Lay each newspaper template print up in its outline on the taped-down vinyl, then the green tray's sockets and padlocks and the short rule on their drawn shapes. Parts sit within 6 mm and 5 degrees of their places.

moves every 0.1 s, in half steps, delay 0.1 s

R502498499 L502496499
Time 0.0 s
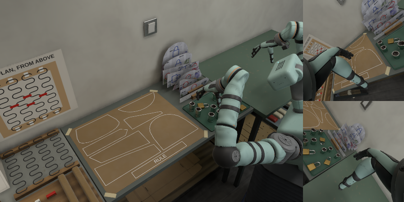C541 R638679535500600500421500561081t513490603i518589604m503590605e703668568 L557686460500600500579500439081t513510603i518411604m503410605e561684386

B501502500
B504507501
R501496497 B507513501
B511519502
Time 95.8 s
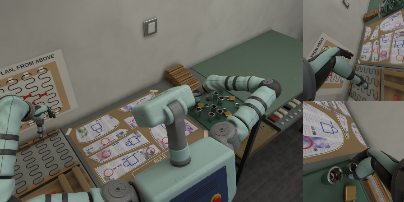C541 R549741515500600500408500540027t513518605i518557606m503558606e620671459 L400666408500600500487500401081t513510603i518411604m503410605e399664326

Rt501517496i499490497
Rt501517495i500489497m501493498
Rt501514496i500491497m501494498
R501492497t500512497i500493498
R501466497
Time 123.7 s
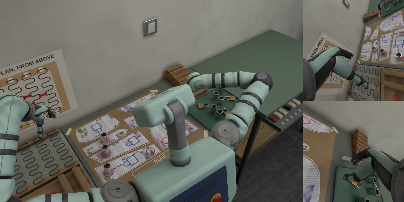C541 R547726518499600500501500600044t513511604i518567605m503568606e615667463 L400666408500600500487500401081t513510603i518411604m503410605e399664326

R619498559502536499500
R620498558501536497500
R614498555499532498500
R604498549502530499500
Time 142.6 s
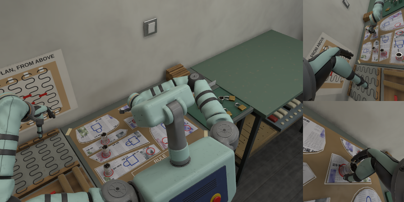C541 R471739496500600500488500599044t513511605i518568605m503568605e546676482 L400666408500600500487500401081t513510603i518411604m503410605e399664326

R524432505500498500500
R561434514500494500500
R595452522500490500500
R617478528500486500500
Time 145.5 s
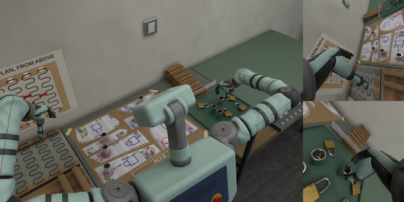C541 R592734526500600500441500580043t513512605i518567606m503567605e630669443 L400666408500600500487500401081t513510603i518411604m503410605e399664326

R499526498t500505500i500494500m500495500
R501518497t500505500i500494500m500495500
R501508497t500505500i500494500m500495500
Rt500501500m500501500
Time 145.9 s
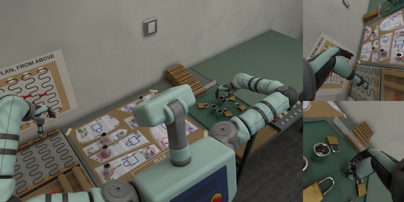C541 R591740526500600500441500580029t513518605i518559606m503560605e630669445 L400666408500600500487500401081t513510603i518411604m503410605e399664326

R501500497t500506498i499496499m500499499
Rt501513497i499493498m501496499
Rt501515496i499491497m501495498
Rt501511498i500493498m500496499
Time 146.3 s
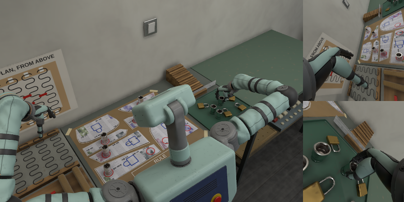C541 R591741526500600500441500580026t513520604i518558605m504559605e630669445 L400666408500600500487500401081t513510603i518411604m503410605e399664326

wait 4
R502498499
hold
hold
R501468497
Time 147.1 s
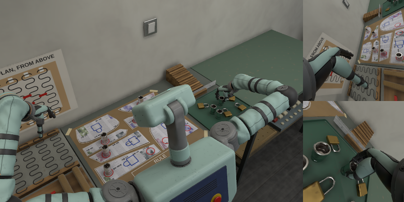C541 R591741526500600500441500580026t513520604i518558605m503559605e630669445 L400666408500600500487500401081t513510603i518411604m503410605e399664326

R496438493500498500500
R475420475500486500500
R450416457500474500500t501512497i499493498
R426442438500464500500t501513497i499492498m501496499e507504484
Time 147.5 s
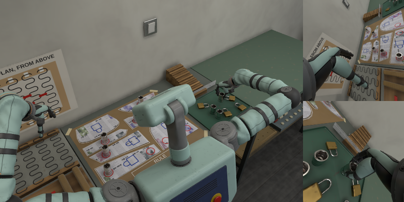C541 R588728523500600500435500576026t513520605i518558605m503559605e632668439 L400666408500600500487500401081t513510603i518411604m503410605e399664326

R409474425500456500500t501515496i499490497m501495498e504508495
R404492421500452500500
R406496420499452503500t501515496
R405496418499450503500
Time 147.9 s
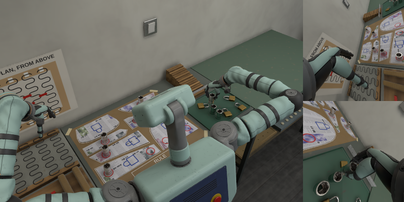C541 R571723509501600501416501555026t513520604i518558605m503559605e632669438 L400666408500600500487500401081t513510603i518411604m503410605e399664326

R404496416498450501500
R403498417498452501500
R404498419498452501500
R404496419498450501500
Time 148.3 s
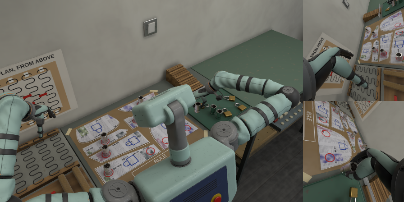C541 R547723490501600501401501517026t513520604i518558605m503559605e628668447 L400666408500600500487500401081t513510603i518411604m503410605e399664326

R404496419498450501500
R404498416498452501500
R404498416498452501500
R404496416499452503500e411490578
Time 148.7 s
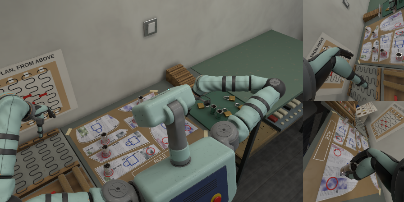C541 R529723475501600501401501485026t513520604i518558605m503559605e620668458 L400666408500600500487500401081t513510603i518411604m503410605e399664326

R405496418499452503500
R405496418498450501500
R407500417498452501500
R415512427499458503500e375506548
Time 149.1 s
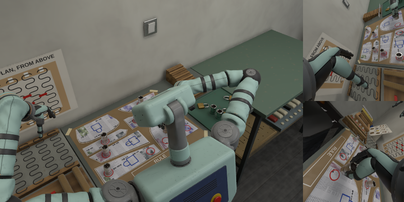C541 R505723455501600501416501446026t513520604i518558605m503559605e591666478 L400666408500600500487500401081t513510603i518411604m503410605e399664326

R430526437499464503500e390514533
R455544457499476503500e419526523
R478558478499488503500e452536516
R495556491e476534511
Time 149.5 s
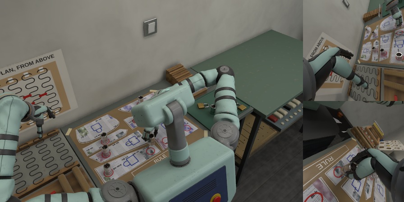C541 R492731444501600501430501428026t513520604i518558605m503559605e573670483 L400666408500600500487500401081t513510603i518411604m503410605e399664326

R502546496e485526506
R503530498
R502516499
hold
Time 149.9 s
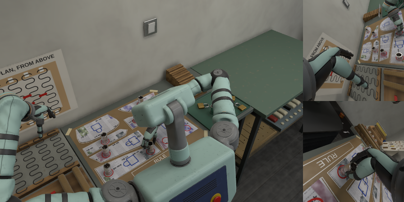C541 R491740444500600500431500428026t513520604i518558605m503559605e572674484 L400666408500600500487500401081t513510603i518411604m503410605e399664326

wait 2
R502500499t501512497i500493498m500496499
Rt500504500i500498500m500499500
Rt500499500i500501500m500501500
Rt500499500i500501500m500501500
Rt500498500i500502500m500502500
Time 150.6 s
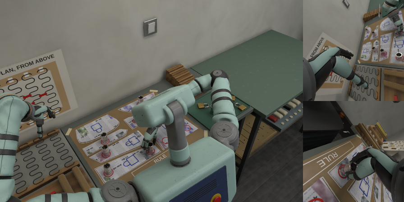C541 R491741444500600500431500428029t513518605i518559605m503560605e571675484 L400666408500600500487500401081t513510603i518411604m503410605e399664326

Rt500498500i500502500m500503500
Rt500494500i500506500m500506500
Rt500494500i500507500m500506500
hold
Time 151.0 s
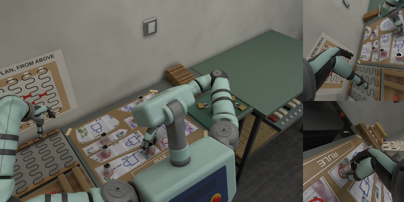C541 R491741444500600500431500428039t513513605i518564605m503566605e571675484 L400666408500600500487500401081t513510603i518411604m503410605e399664326

hold
hold
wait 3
R502492499
R502466499
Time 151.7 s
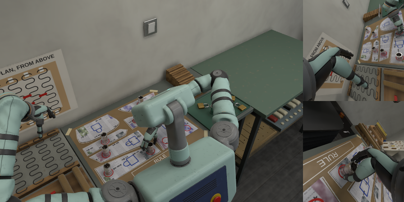C541 R491741444500600500431500428043t513511605i518567605m503567605e571674484 L400666408500600500487500401081t513510603i518411604m503410605e399664326

R508440502500502500500
R535432521500512500500
R564440544500524500500
R586464562500532500500
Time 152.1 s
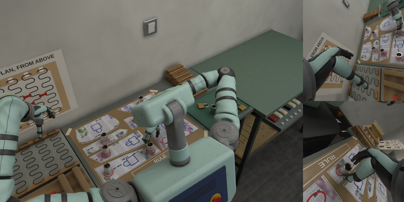C541 R498728449500600501424500435043t513511605i518567605m503567605e584668480 L400666408500600500487500401081t513510603i518411604m503410605e399664326

R598488571499538498500
R602498575499542498500
R603498577499542498500
R602498575499540498500
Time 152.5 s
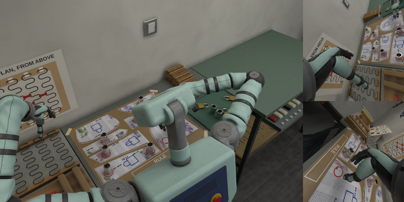C541 R517726463499600500410499457043t513511605i518567605m503567605e606668471 L400666408500600500487500401081t513510603i518411604m503410605e399664326

R602498575501540497500
R602500575501542497500
R603500577502542499500
R603498577502542499500e540506441
